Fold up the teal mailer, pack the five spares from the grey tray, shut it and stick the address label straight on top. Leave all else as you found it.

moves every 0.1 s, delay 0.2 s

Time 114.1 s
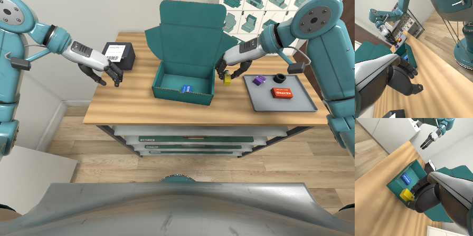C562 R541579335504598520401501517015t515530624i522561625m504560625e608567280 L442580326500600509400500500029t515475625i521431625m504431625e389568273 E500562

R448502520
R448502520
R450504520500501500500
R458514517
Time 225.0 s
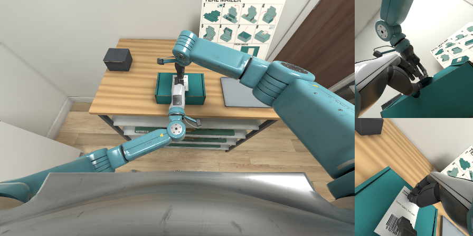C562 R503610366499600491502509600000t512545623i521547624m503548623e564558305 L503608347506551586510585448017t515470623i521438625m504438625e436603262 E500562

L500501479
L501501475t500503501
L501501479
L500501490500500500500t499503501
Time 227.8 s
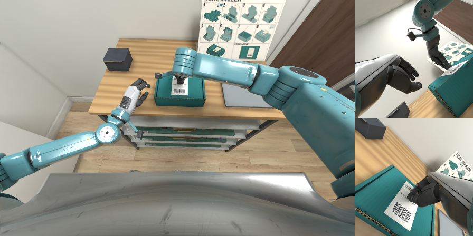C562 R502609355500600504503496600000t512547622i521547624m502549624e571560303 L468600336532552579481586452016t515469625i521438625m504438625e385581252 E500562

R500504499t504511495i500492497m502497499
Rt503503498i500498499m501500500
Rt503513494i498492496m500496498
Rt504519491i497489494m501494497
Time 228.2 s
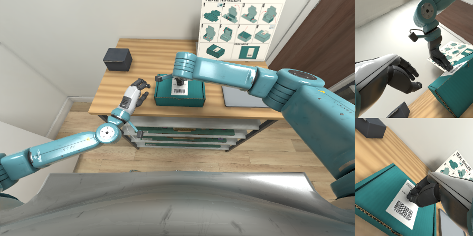C562 R503610355500600505503495600000t513545623i523547624m504550624e571562303 L468600336532552580481586452016t515469625i521438625m504438625e385581252 E500562

Rt503504498i499500499m500506501
Rt502473505i499527505m500530504
Rt501459504i499550502m498546502
Rt500452502i499551501m500541502
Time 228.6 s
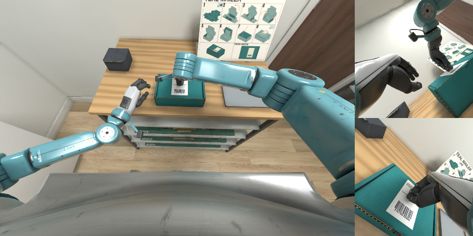C562 R502610354500600505503495600000t513545622i523547624m503551624e571562303 L468600336532552579481586452016t515469625i521438625m504438625e385581252 E500562

Rt502457496i499537496m501529497
Rt502463493i498516496m502514497
Rt503473492i499503499m501508498
Ri500499501m501506500
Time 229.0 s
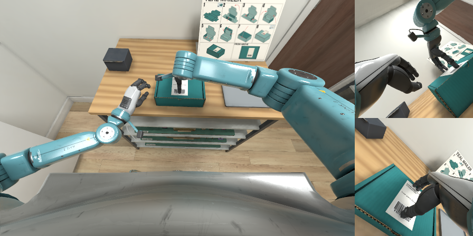C562 R502610354500600505503495600085t515497625i522600625m503595625e571562303 L468601336532552579481586452016t515469625i521438625m504438625e385581252 E500562

R500503501t500505502i500497501
Rt499514505m501503501
Rt498515505
hold
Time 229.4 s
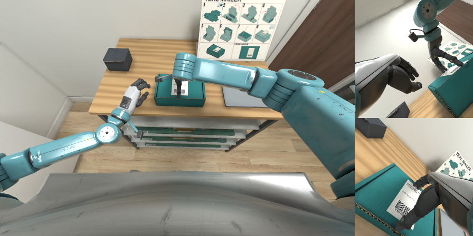C562 R502610354500600506503494600096t516482621i521600625m504601624e571562303 L468600336532552579481586452016t515469625i521438625m504438625e385581252 E500562

Rt499505501m501501501
Rt500505501
Rm500500501
Rt500504501
Rt500504501m500500501
Rt500504501m500499500
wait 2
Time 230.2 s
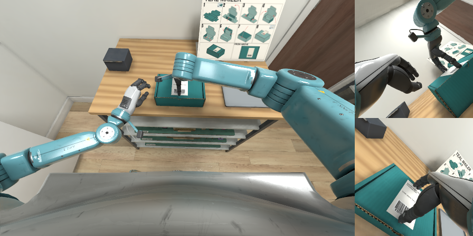C562 R502610354500600506503494600091t515494624i521599625m504601625e571562303 L468600336532552579481586452016t515469625i521438625m504438625e385581252 E500562

hold
Rm500498501
hold
hold
hold
Rt501503501m500498501
hold
Rm500497500
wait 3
R501481500t501503500
R504464499m501497501
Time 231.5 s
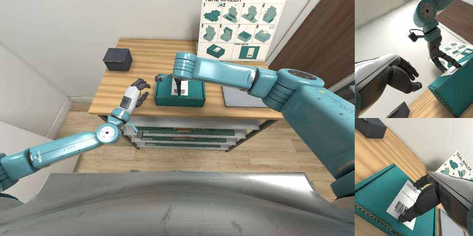C562 R502610354500600505503495600090t515494625i521599625m504600625e571562303 L468600336532552579481586452016t515469625i521438625m504438625e385581252 E500562

R518465497t500499499m501500500
R534479493t499497500m500501500
R545487491t499497500e543491490
R548491491m499501500e545491486
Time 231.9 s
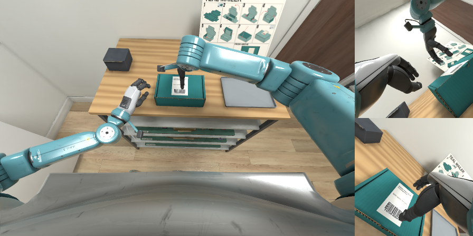C562 R508598353500600505503495600087t516497625i521599625m505598626e575558303 L468600336532552579481586452016t515469625i521438625m504438625e385581252 E500562

R547492491e544493483
R547492491e542494480
R548492491e541492477
R548492491
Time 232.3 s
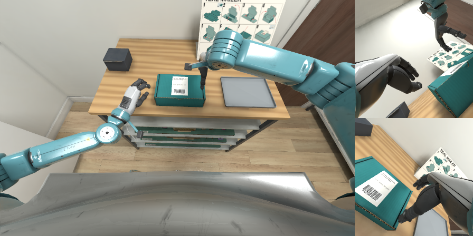C562 R528594349500600505503495600090t515494625i521599625m504599626e594554298 L468601336532552579481586452016t515469625i521438625m504438625e385581252 E500562

R547493490
R544493491
R528496495
hold
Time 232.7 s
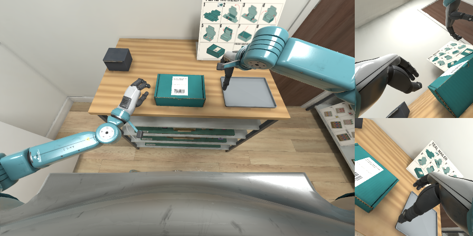C562 R549591345500600505503495600090t515494625i521599625m504599626e612551286 L468600336532552579481586452016t515469625i521438625m504438625e385581252 E500562

R500500500
hold
L497498500t500502500i500497500m500497500
L481488500t500508500i500492500m500492500
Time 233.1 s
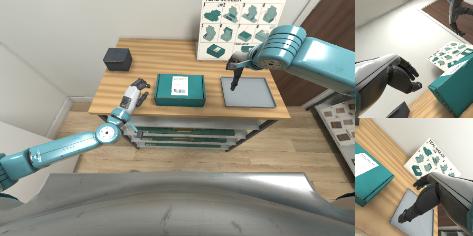C562 R553590344500600505503495600090t515494625i521599625m504599626e617549281 L468600336532552579481586452016t515469625i521438625m504438625e385581252 E500562

L462477500t500513500i500487500m500486500
L453472499t500515500i500486500m500485500
L456473499i500490500m500490500
L474483500
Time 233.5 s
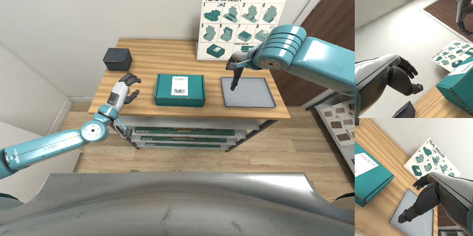C562 R553590344500600505503495600090t515494625i521599625m504599626e617549281 L457594336532552579481586452034t515478625i521428625m504428625e379574249 E500562

L492494500
hold
L500500500
hold
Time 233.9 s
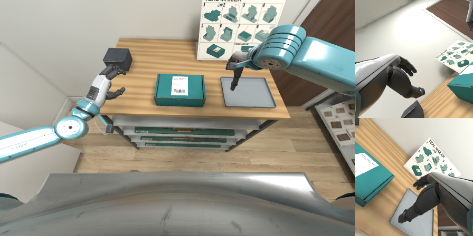C562 R553590344500600505503495600090t515494625i521599625m504599626e617549281 L447588335532552579481586452050t515486625i521421625m504421625e371562245 E500562

hold
hold
hold
hold
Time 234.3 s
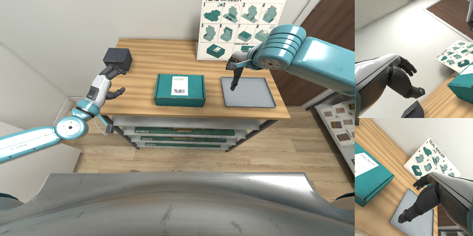C562 R553590344500600505503495600090t515494625i521599625m504599626e617549281 L447588335532552579481586452050t515486625i521421625m504421625e371562245 E500562

hold
hold
hold
hold
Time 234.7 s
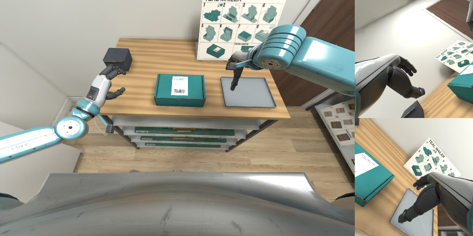C562 R553590344500600505503495600090t515494625i521599625m504599626e617549281 L447588335532552579481586452050t515486625i521421625m504421625e371562245 E500562

done
